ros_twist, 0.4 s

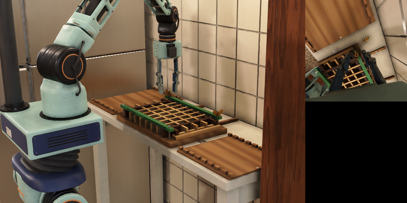R 544 229 89, 0 0 -100, 98 -18 0, 47. Base. Camera -465 -1295 590, 50 81 -29, 85 -53 -3

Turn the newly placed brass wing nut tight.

twist: {linear: {x: -0.002, y: 0.001, z: 0.000}, angular: {x: 0.00, y: 0.00, z: -0.05}}
gripper: {position: 0.007}
cmd_vel: {linear: {x: 0.000, y: 0.000}, angular: {z: 0.000}}
